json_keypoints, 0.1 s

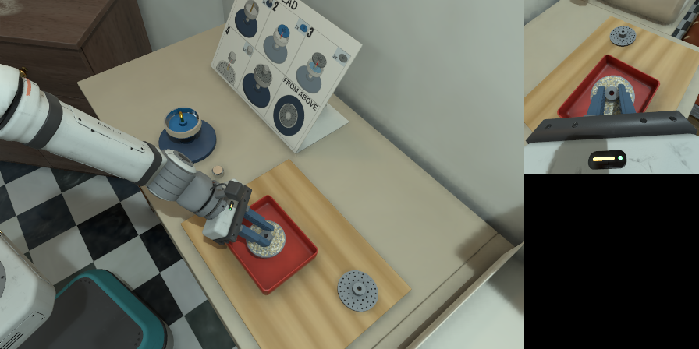R 504 -411 78, 29 -69 -67, -92 -39 0, 22. Camera 279 -572 709, 44 33 -83, 61 -79 1
{"arm": {"points": [468.3, -328.5, 157.6, 522.8, -402.5, 77.6, 484.4, -419.0, 77.7]}}

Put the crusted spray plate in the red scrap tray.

{"arm": {"points": [473.8, -327.6, 133.4, 518.4, -405.8, 53.4, 499.7, -413.8, 53.4]}}
